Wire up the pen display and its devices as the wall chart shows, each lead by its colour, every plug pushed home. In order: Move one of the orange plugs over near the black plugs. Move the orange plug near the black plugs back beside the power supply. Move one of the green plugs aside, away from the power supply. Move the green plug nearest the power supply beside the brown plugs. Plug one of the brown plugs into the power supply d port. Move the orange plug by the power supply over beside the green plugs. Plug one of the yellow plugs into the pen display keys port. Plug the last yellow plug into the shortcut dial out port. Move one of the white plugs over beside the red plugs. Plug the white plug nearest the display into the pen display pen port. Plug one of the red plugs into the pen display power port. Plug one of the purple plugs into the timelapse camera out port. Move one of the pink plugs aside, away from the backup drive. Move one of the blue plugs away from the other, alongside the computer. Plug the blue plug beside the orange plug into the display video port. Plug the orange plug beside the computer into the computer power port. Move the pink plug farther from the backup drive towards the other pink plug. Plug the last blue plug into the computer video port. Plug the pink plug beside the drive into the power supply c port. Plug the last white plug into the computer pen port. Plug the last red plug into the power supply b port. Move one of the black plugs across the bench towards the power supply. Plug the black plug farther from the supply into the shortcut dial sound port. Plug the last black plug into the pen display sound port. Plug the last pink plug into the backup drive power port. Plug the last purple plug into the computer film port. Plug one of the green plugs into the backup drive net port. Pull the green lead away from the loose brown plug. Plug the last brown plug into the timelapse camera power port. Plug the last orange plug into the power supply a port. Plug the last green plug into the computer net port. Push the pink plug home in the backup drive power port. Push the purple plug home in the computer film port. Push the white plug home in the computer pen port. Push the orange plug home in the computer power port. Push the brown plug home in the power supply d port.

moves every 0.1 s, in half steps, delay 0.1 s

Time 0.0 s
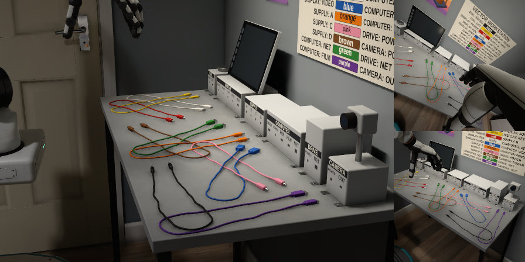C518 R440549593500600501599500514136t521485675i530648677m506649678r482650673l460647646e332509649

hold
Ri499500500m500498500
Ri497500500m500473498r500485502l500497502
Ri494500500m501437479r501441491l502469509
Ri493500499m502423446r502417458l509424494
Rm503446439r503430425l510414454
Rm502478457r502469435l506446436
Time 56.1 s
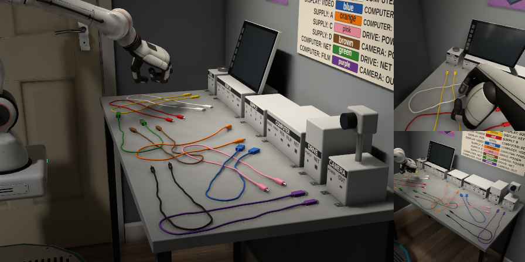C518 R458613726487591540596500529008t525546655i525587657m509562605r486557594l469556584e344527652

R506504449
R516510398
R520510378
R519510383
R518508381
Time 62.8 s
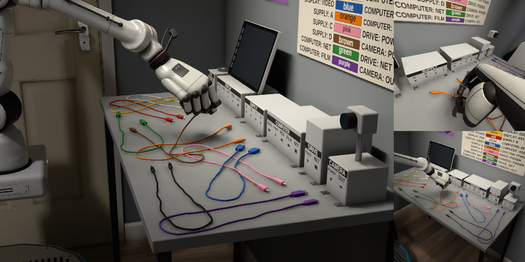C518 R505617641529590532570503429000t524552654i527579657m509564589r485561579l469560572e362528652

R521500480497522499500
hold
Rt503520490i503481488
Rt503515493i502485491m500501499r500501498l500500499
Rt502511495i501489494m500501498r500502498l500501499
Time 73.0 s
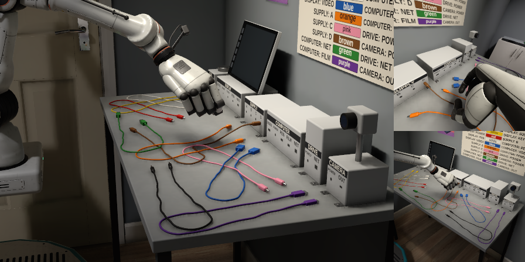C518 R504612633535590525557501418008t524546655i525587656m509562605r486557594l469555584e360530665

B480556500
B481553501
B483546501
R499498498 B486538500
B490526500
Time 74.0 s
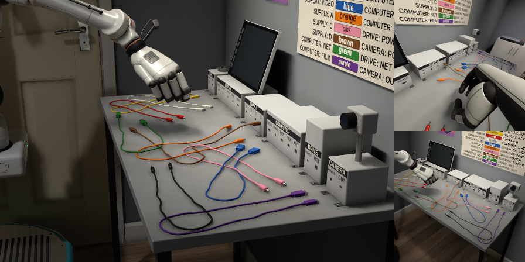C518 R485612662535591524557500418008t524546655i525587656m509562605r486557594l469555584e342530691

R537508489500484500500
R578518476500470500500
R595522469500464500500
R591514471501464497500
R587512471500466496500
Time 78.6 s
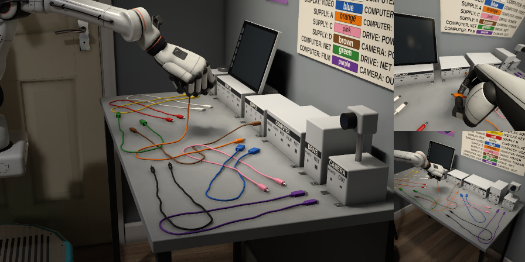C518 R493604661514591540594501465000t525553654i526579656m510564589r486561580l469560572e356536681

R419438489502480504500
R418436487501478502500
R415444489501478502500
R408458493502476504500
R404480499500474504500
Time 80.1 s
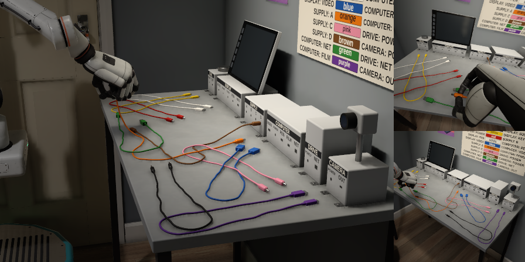C518 R437617673499591542600502499000t525552654i526579656m510564589r486561580l469560572e322527694

R507554551500532500500t503519491i504482490
R511544546499534498500t503520490i504481489
R513542545497532499500
R514538543497524499500
R512532535499512498500
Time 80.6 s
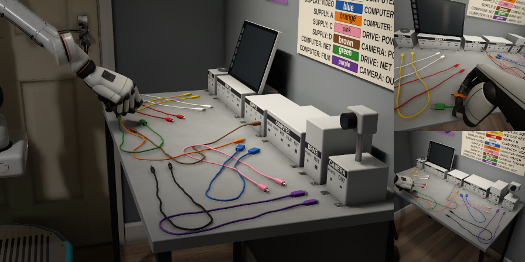C518 R440630686509591541596503473000t524553654i526579656m510564589r486561579l469560572e316527698

R508524523
R504518516499502498500
R503510510t503518491i504483490
Rt502514493i502487493m500500499r499501499l500500499
Rt501510496i502490496m500500498r499501498l500501499
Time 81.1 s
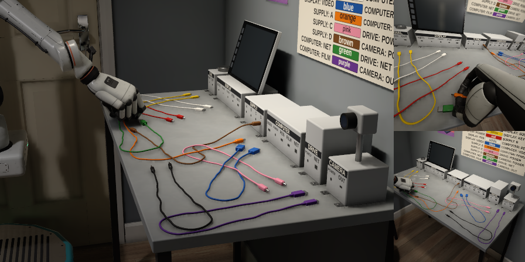C518 R441635690511591541596502470000t524553654i526579656m510564588r486562579l469560572e317527697

R498500501t501509496i502491496m500500499r499500499l500500499
Rl501500500
Rm500500501r500500501l501499501
Rt501507497i501493496m500499504r500499502l501499502
R499500498t501500499i500500498m499499508r500499505l501498505
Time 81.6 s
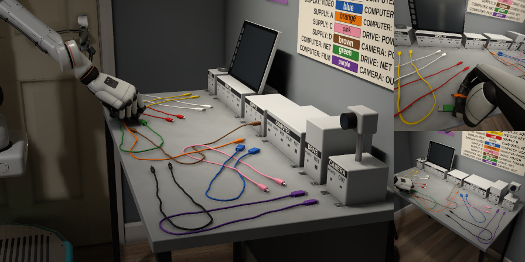C518 R441635690511591541596502470000t524552654i526580656m510564589r485561579l468559572e316527697

Rt501495501i499507500m499496512r501495510l502496508
Rt500494501i499508501m500499509r500498508l501498507
Rt500494501i499507501
Rt499495500i499502500m500500503r500500503l500500502
Rm500500503r500500503l500500502
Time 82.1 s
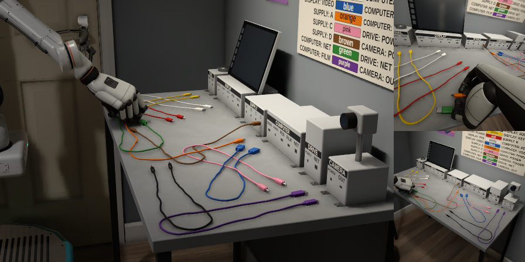C518 R441635690511591541596502470008t524546654i525588657m509562601r486558589l469556581e316527697

Rm500500503r500500503l501500502
Rt500499501i500499500m500500503r500500503l501500502
Rl501500502
Rr500499502
Rt500500501l500499501
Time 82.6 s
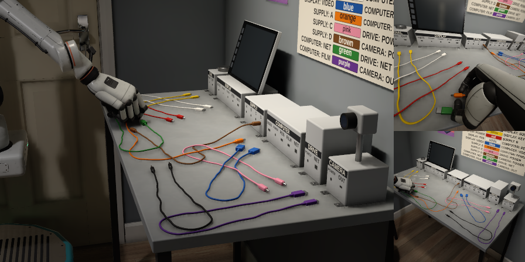C518 R441635690511591541596502470009t524544655i525588657m509561605r486557594l470556584e316527697

Rt500501500
hold
Rt501501500
hold
hold
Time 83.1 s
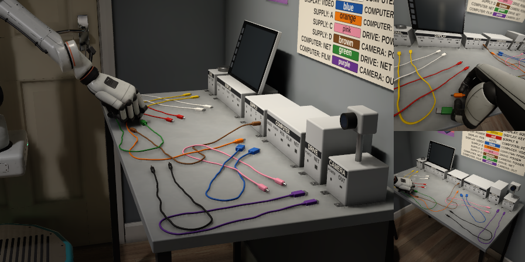C518 R441635690511591541596502470008t525545655i525588657m509561605r486557594l469555584e316527697

R501500502t500501500
hold
hold
hold
hold
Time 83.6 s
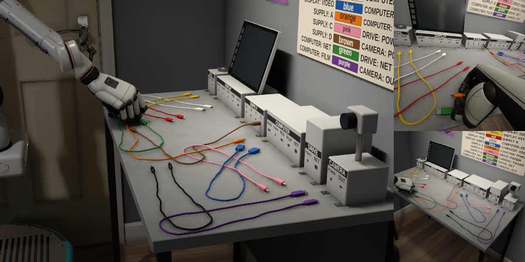C518 R441635690511591541596502470007t525546655i525588657m509561605r486557594l469555584e317527697

Rt499500499
hold
hold
hold
R502456504500502500500
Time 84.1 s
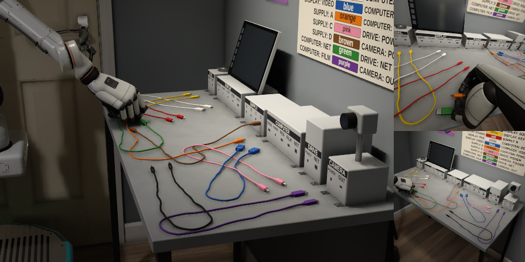C518 R441635690511591541596502470007t524546654i525588657m509561605r486557594l469555584e317527697

R506418511500506500500
R513422525500510500500
R520454541500516500500t500499501
R527466549500518500500
R524472548499518498500
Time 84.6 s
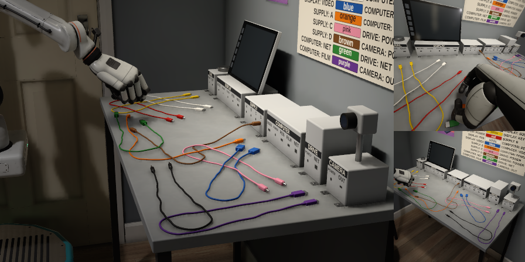C518 R445619698515591539591502460008t524545655i525588657m509561605r486557594l469555584e308528698

R522480545499518498500
R523484547499518498500
R523484547499518498500
R524484548502518499500
R525484550502520499500
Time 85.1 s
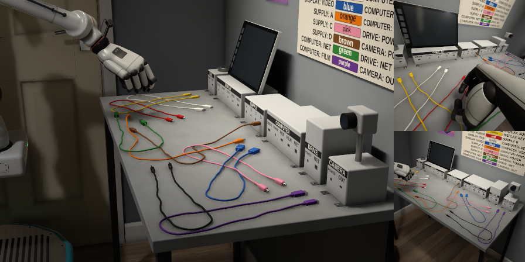C518 R452614711523591536583501445008t524545655i525588657m509561605r486557594l469555584e309527696

R528484551499522498500
R521486539499516498500
R509492518
R502498504502502499500
R499500498
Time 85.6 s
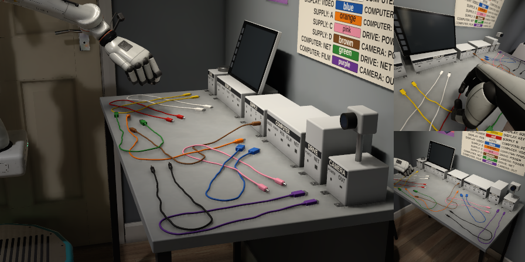C518 R456612719527591532576500435008t524545655i525588657m509561605r486557594l469555584e314527695

hold
hold
hold
B501500500
B510500500
B524500499
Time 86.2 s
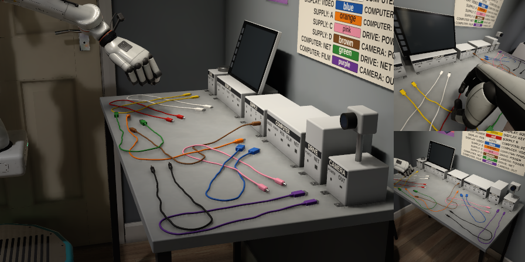C518 R457612719528590533576500435008t524545655i525588657m509561605r486557594l469555584e315527696

B536500499
B538500499
B530500499
B515500500
hold
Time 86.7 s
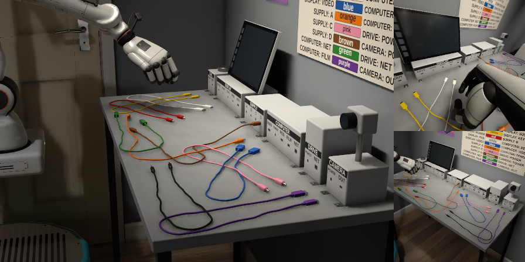C518 R474612722527591532576501435008t524545655i525588657m509561605r486557594l469555584e331527699

hold
hold
hold
hold
hold
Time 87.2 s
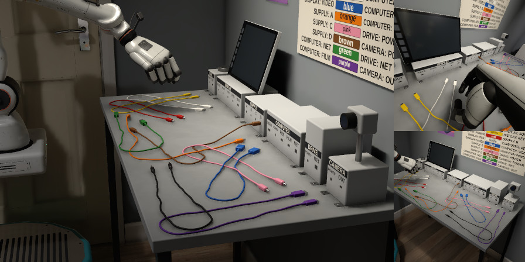C518 R473612722527590533576500435008t524545655i525588657m509561605r486557594l469555584e330527699

R513508529503512496500
R531516561507524492500
R538520579508528489500
R542518586509532488500
R541518585509532488500
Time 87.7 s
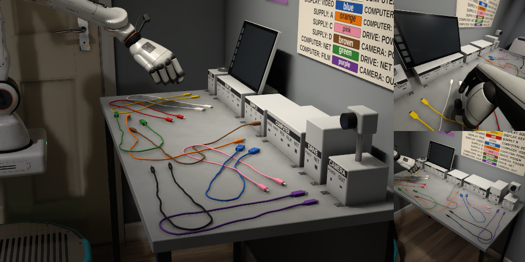C518 R480615735538587531564500423008t524545655i525588657m509561605r486557594l469555584e343527704

R535524574508526489500
R525528555506520490500
R518524538505514493500
R511516524503508496500
R505506509
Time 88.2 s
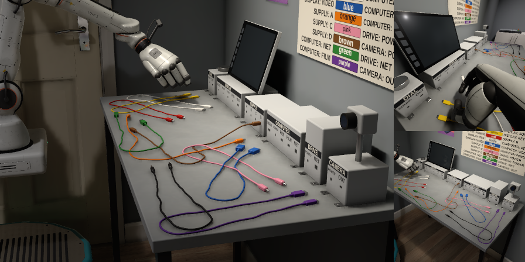C518 R488621751551582526546500411008t524545655i525588657m509561605r486557594l469555584e357530713

hold
hold
hold
hold
hold
hold
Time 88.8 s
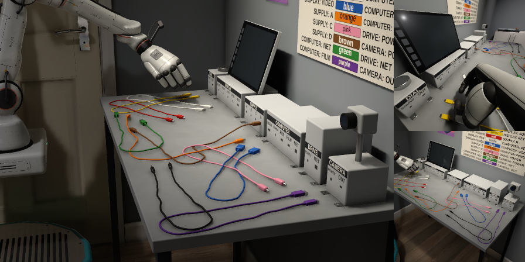C518 R489622752551582526546500411008t524545655i525588657m509561605r486557594l469555584e357530713

R496496497
hold
R499498498
hold
R502500499
R518516508501502502500
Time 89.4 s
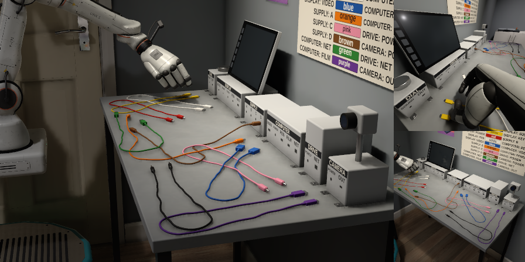C518 R488622751551582526546500411008t524545655i525588657m509561605r486557594l469555584e357530713

R539536518502504504500
R539542518502506504500
R526536511
R512528505
R503524501502500499500
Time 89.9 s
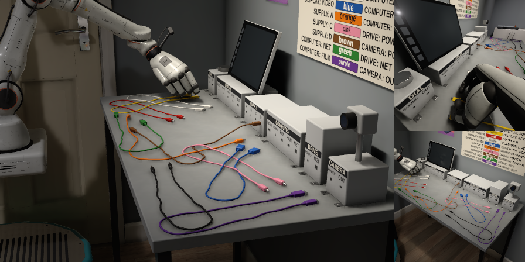C518 R497631755550583525543502410008t524545655i525588657m509561605r486557594l469555584e368535720

R499518498
R499514498500500500500
hold
R497506499
hold
hold
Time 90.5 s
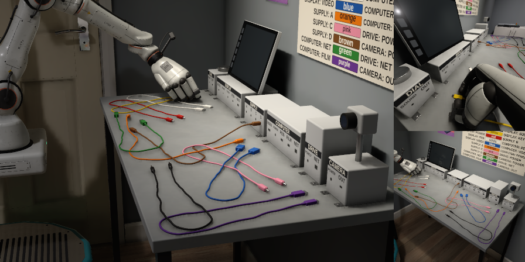C518 R497634755549583526543503410007t525546654i525588657m509561605r486557594l469555584e369536720

Rt499502500i501497500
Rt499505500i501495500
Ri501495500
Ri500495500
Rt498503500i500495500m500501501
Ri500495500
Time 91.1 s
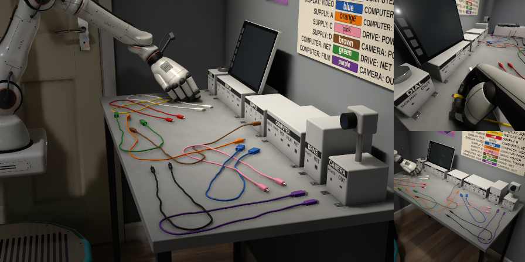C518 R497634756549583526543503410000t526550654i526582657m509561605r486557594l469555584e369536720

Rt498503500i500494500
Rt499502499i501497498m499500500r500500499
Rt499503498i501496497m500500497r500501497l501501498
Rt499506497i501494496m500500496r500501496l501501497
Rm500500496r500501496l501501497
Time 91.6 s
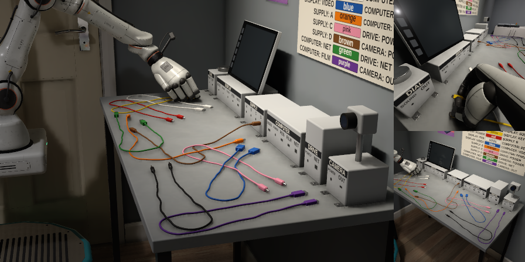C518 R497634756550583526543503410000t526550654i526579657m509562604r486557592l470556583e369536720

Rt499507497i501493497m500500496r500500497l500500497
hold
R498500496t500508497i502492496m500500498r500501498l500500498
R497478486500510500500
R495452473499520498500t500510496i502491495m500500498r500501498
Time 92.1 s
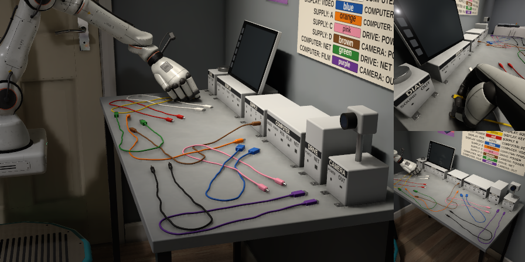C518 R496634755549583525542503409000t526550655i526579657m509562599r486558588l470556579e368536720

R494448464499528498500l500501499
R493468458500534500500t500511495i501490494m500500498r500500498
R492482456500536500500i501489494
R493486454500536500500t501512495m500500499l501500499
R493492454499536498500t501513494i502488494m500500499r499501499
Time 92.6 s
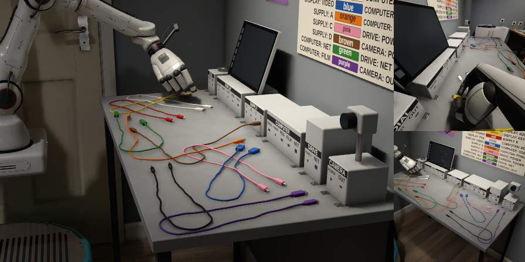C518 R495625744555583510514503401000t525551655i526579657m509562597r486558586l469557578e370536720

R493496454499536498500
R493498454500538500500t502514494i503487493m500501498r500501499l500500499
R493500454500538500500
R493504454498538501500t502515493i503486492r500500498l500501499
R494506455497536499500
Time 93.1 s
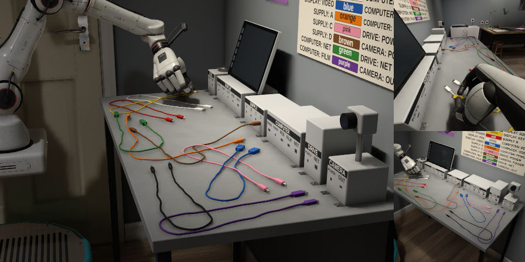C518 R494625731556582491481503402000t526551655i527579658m509563594r486559585l469557577e377540723

R494510455499536498500t501515492i502484491m500500499l501501499
R494512455500536500500
R495512462500530500500t501517491i502483490m500500498r500501499l501500499
R497510470500522500500
R498504483498512501500t502518490i503482489r500501498l500500499
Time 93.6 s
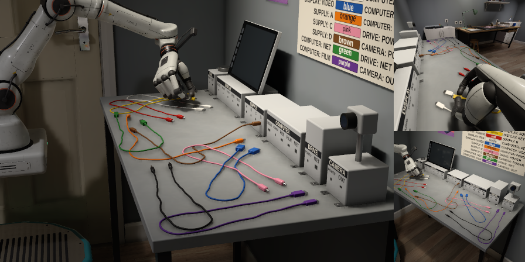C518 R493628719551582475452503412000t526551655i526579658m509563593r486560583l470558575e385546724

Rt502519490m500500499
Rt502515492i503485491m500501497r499501497l500501498
Rt501511494i502489494r499501497l500501498
Rl500501498
Rm500500499
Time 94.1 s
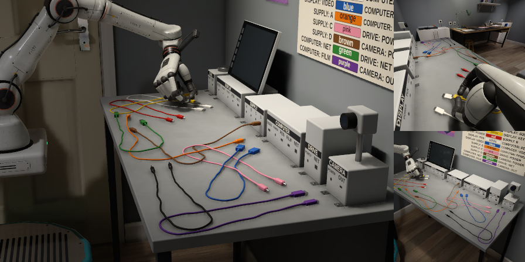C518 R493628718550582472449502414000t526551655i526579658m509564590r485561580l469559573e386546724

Ri502490494
hold
hold
hold
hold
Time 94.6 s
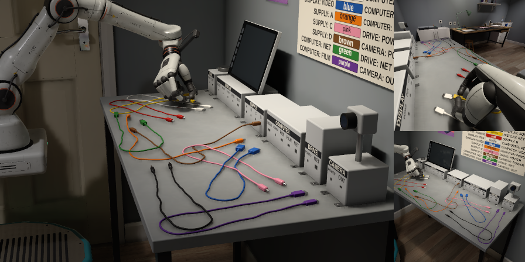C518 R493628718550582472449502414000t526551655i526579657m509564589r485561579l468560572e386546724

hold
hold
hold
hold
hold
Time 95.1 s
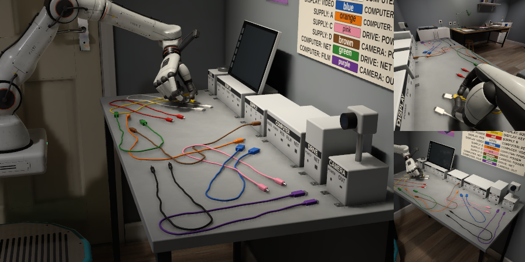C518 R493628718550582472449502414000t526551655i526578657m509564589r485561579l468560572e386546724

R500500496
R506506490502504499500
R514514483502506499500
R516514483
R511512487t502513493i502489495
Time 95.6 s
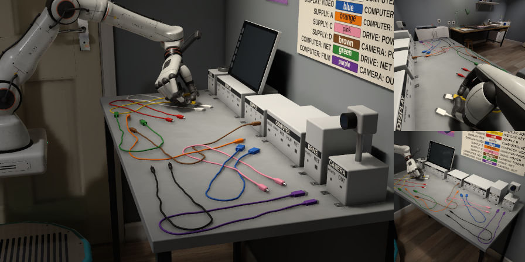C518 R495630716549582472446503416000t526551655i526578657m509564589r485561579l468560572e389548724

R504504495t502516491i503487493
Rt502512494i502491496
Rt501511494
hold
Rt501509496i501493497
